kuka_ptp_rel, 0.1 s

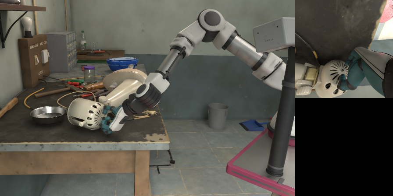R joints -15 53 45 102 55 -46 140, 856 362 58, 98 17 -6, -11 30 -95, 19, tips 17 23 107, 17 71 108, 7 44 74, -10 40 66. Camera 87 989 457, 62 -73 -30, -76 -65 3

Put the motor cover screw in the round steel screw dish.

PTP_REL {A1 0.89, A2 0.31, A3 0.80, A4 0.34, A5 -1.55, A6 0.40, A7 2.08}
GRIP(19.1)
